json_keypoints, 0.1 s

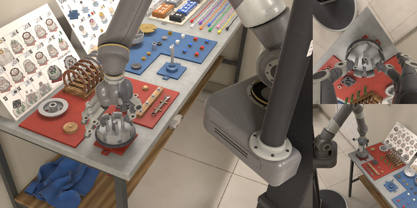R 427 285 91, 10 0 -100, 27 96 3, 57, tips 0 -41 167, 30 95 176, 0 39 169, -30 95 176. Base. Camera -388 689 862, 65 -45 -61, -57 -82 1
{"arm": {"points": [415.2, 284.7, 210.6, 416.1, 247.8, 90.1, 437.4, 322.1, 92.3], "thumb": [0.0, -41.1, 167.4], "index": [30.3, 95.5, 175.9], "middle": [0.0, 39.5, 168.8], "ring": [-30.3, 94.5, 176.0]}, "base": [0.0, 0.0, 0.000]}

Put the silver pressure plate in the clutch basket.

{"arm": {"points": [414.8, 284.3, 210.5, 415.3, 245.7, 89.9, 437.5, 323.2, 92.1], "thumb": [0.0, -43.7, 172.4], "index": [30.3, 95.1, 176.1], "middle": [0.0, 41.5, 173.9], "ring": [-30.3, 95.2, 175.9]}}
